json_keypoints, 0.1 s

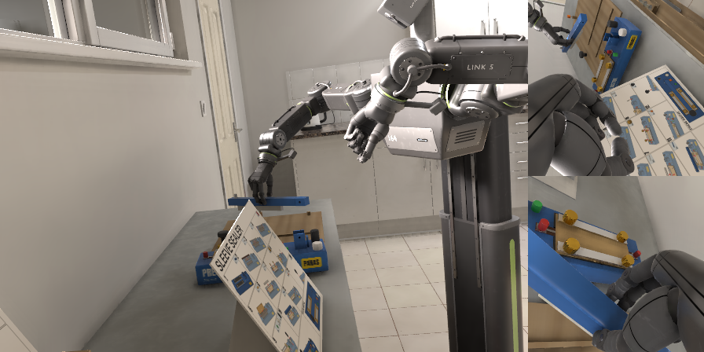R 388 -385 172, 0 -1 -100, 88 47 0, 20, tips 12 21 104, 21 53 105, 5 54 105, -9 35 47, -18 35 43. L 471 268 368, 57 -2 -82, 34 92 21, 0, tips 15 -31 91, 16 -48 92, 6 -37 62, -8 -34 56, -18 -33 50. Base. Camera 1009 1031 535, -40 -90 -18, -90 42 -13
{"right": {"points": [388.3, -384.0, 291.8, 370.2, -394.1, 171.9, 405.8, -375.1, 171.7], "thumb": [12.4, 20.7, 104.4], "index": [20.5, 53.4, 105.2], "middle": [4.7, 53.8, 105.1], "ring": [-8.7, 35.3, 47.1], "little": [-18.2, 34.9, 42.9]}, "left": {"points": [402.9, 270.6, 466.1, 474.8, 277.1, 369.7, 468.0, 258.8, 365.5], "thumb": [14.8, -31.0, 90.7], "index": [16.0, -47.6, 92.0], "middle": [5.6, -36.8, 62.4], "ring": [-8.5, -34.0, 55.5], "little": [-18.3, -33.2, 50.2]}, "base": [0.0, 0.0, 0.000]}

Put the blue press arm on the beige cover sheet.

{"right": {"points": [420.1, -347.0, 293.0, 410.6, -354.7, 173.0, 430.9, -338.9, 173.1], "thumb": [15.7, 47.6, 94.6], "index": [18.2, 39.9, 100.2], "middle": [5.1, 41.0, 99.9], "ring": [-8.9, 35.5, 46.9], "little": [-17.6, 34.0, 43.4]}, "left": {"points": [402.4, 270.7, 466.2, 474.3, 277.1, 369.8, 467.6, 258.8, 365.6], "thumb": [14.8, -31.1, 90.7], "index": [16.0, -47.7, 92.1], "middle": [5.5, -36.8, 62.5], "ring": [-8.5, -34.0, 55.6], "little": [-18.2, -33.2, 50.2]}, "base": [-0.1, 0.1, 0.000]}
